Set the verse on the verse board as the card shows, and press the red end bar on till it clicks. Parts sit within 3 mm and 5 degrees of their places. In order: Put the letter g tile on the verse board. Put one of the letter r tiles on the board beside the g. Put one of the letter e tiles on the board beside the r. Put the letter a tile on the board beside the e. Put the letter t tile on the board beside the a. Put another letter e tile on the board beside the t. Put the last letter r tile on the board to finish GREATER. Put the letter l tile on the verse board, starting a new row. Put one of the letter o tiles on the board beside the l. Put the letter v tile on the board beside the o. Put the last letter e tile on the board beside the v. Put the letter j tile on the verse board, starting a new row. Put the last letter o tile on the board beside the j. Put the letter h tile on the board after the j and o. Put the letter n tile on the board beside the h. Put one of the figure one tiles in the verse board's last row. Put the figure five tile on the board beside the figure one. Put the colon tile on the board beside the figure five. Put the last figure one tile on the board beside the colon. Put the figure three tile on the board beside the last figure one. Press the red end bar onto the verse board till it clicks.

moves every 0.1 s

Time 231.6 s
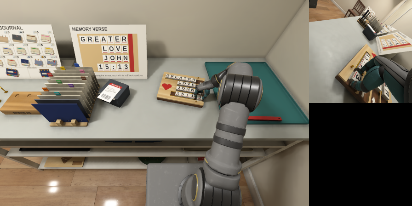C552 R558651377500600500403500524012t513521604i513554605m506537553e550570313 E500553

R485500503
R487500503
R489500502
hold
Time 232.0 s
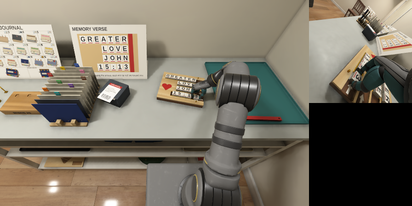C553 R554651378500600500403500524012t513521604i513554605m506537553e549569312 E500553

hold
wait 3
Rt501510498i501491498
Rt500503499i500497499
R500500500501500502500t500499500i500501500
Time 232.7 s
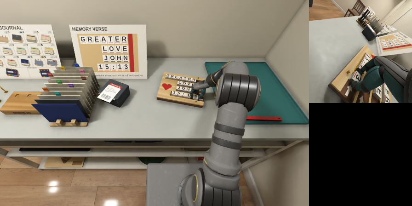C553 R553651378500600500403500524013t513520604i513555606m506537553e548569312 E500553

R501499500501500505500t500499500i500501500
R502497500503500511500t500498500i500502500
R504495500504500516500t500498500i500502500
R504494500505500520500t500494500i500507500m500500502
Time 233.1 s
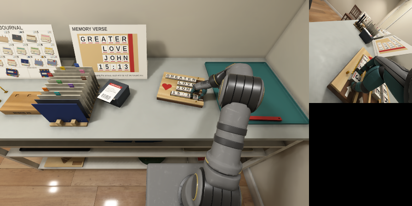C553 R553651378491600502403491524016t513519604i513557606m506537553e551570312 E500553

R503495500505500520500i500507500m500499505
R498496501504500516500t500497500m500500506
R493498501503500511500m500500505
R488499502m499500505
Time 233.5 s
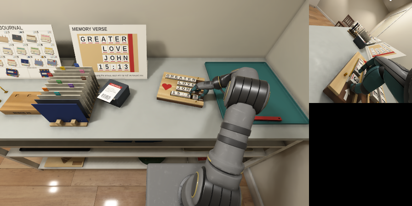C553 R552649378472596507407472522024t513514604i513564606m506537559e556573313 E500553

R486500503
R488500503m500500503
R491500503
R494499502m500500501
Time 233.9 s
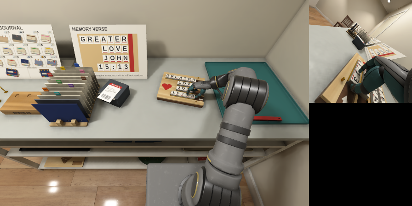C553 R548649379471595507407470522024t513514604i513564606m505537562e555573313 E500553

R497499501
Re495500501
hold
R500500500t500501500
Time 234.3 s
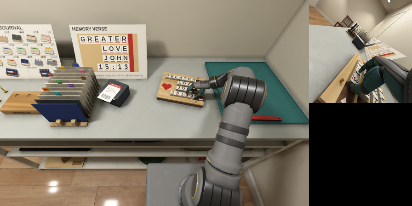C553 R548649379471595507407470522024t513514605i513564606m505537562e554573314 E500553

hold
hold
R502498499
R503495499
R504489499
